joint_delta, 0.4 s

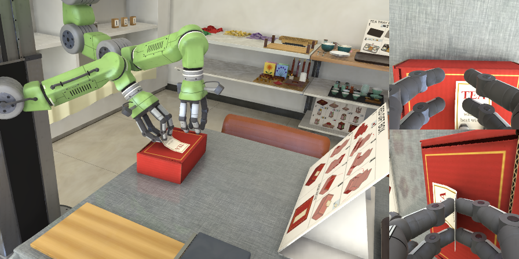R joints -51 -20 54 76 123 93 15, 481 104 96, 68 7 -73, -73 -8 -68, 0, tips 19 -4 146, 18 8 145, -18 7 145, -18 -5 145. L joints -6 -5 74 43 130 135 -128, 558 148 128, 11 -1 -99, 11 -99 2, 19, tips 18 18 147, 18 -18 146, -18 -18 147, -18 17 146. Torso joints 652. Base. Camera 961 -690 551, -39 82 -42, 89 46 6

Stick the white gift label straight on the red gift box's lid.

Rt500509495i500490496m500492497r500512494 L550488447566676473528501t500500500i500500500m500499500r500501500 B500500500
